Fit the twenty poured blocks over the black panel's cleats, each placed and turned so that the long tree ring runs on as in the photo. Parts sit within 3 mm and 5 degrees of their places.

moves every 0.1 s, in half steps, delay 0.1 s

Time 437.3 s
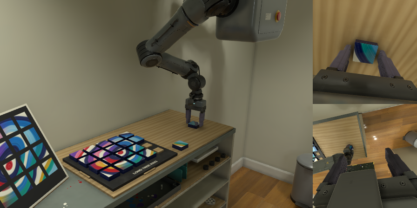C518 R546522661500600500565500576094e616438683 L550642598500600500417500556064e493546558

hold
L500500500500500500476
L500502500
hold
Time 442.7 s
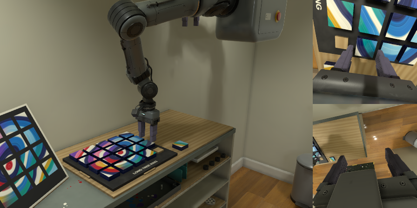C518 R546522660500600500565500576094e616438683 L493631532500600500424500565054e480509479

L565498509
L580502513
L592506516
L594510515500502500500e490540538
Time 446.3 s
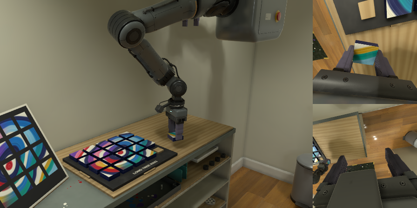C518 R546522661500600500565500576094e616438683 L521629533500600500462500592049e479515483

L459500474500576500500
L459502472500576500500
L459504472500574500500
L464506475501570502500
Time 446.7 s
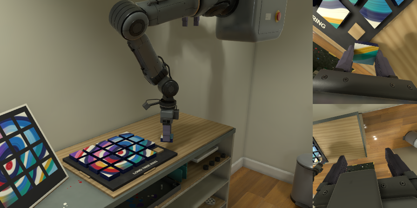C518 R546522661500600500565500576094e616438683 L513629528500600500511500599049e482509476

L467506478501562502500
L477504484500546500500
L485502490500530500500
L493502496500514500500
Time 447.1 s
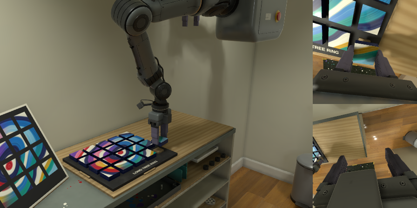C518 R546522660500600500565500576094e616438683 L505630522500600500560500580049e484505472

L498500499500504500500
hold
hold
hold
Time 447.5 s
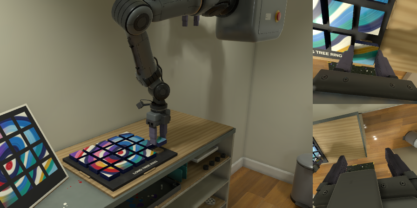C518 R546522661500600500565500576094e616438683 L504630521500600500565500576049e484505471

hold
hold
L502500499
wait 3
L500520500
L499540502
L499538502
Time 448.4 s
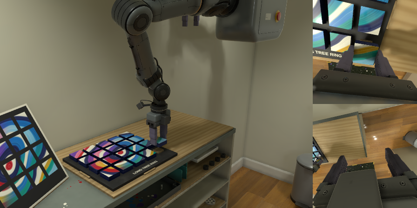C518 R546522660500600500565500576094e616438683 L504632521500600500565500576049e484506472

L500526500
L500518500
L500512500
L500506500
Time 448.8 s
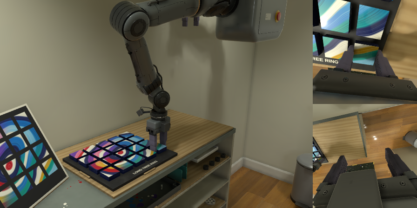C518 R546522661500600500565500576094e616438683 L504638522500600500565500576049e482510476

L500502500
hold
hold
L500500500500500500510
L500500500500500500505
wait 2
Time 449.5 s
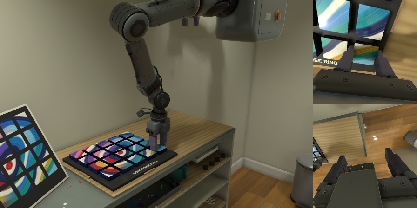C518 R546522661500600500565500576094e616438683 L504639522500600500565500576049e482511476

hold
hold
hold
hold
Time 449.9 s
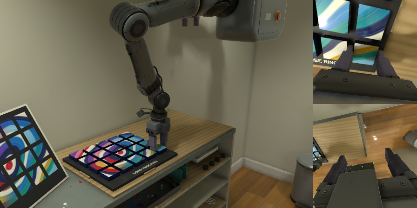C518 R546522661500600500565500576094e616438683 L504639522500600500565500576054e482511476

L500496500
L500484500
L500472500
L500464500
L498454509500500500540
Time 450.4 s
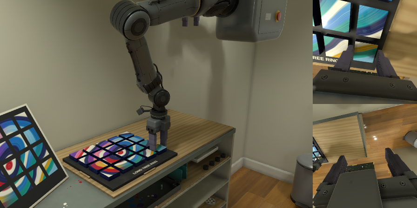C518 R546522661500600500565500576094e616438683 L504636522500600500565500576054e483509474

L497442528
L496436551
L494438574
L491450594
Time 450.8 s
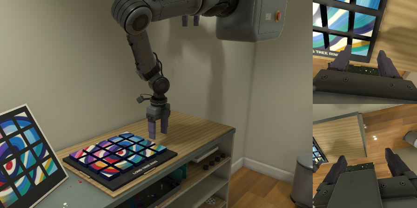C518 R546522660500600500565500576094e616438683 L504623528500600501565500576070e483504472

L491470607
L490488613e443524622
L491500615e453524628
L489506609
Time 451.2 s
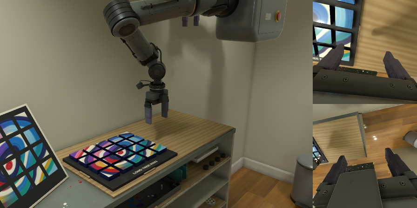C518 R546522661500600500565500576094e616438683 L502616550500600501565500576094e473509492

L495512599
L494512581
L497510555
L498506530
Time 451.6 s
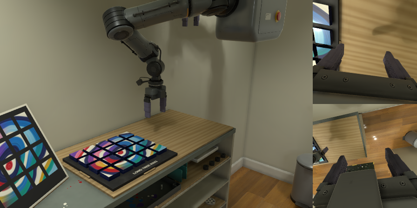C518 R546522661500600500565500576094e616438683 L500618570500600500565500576094e468514514

L499502511
hold
hold
L500500500
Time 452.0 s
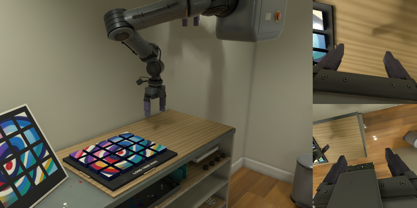C518 R546522661500600500565500576094e616438683 L500619576500600500565500576094e468515518

hold
hold
hold
hold
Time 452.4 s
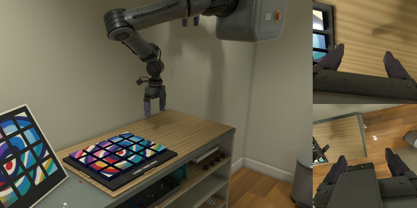C518 R546522661500600500565500576094e616438683 L500619576500600500565500576094e468515518

hold
hold
hold
hold
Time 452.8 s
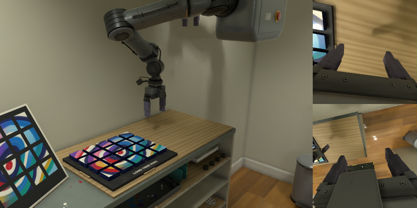C518 R546522661500600500565500576094e616438683 L500619576500600500565500576094e468515518

done
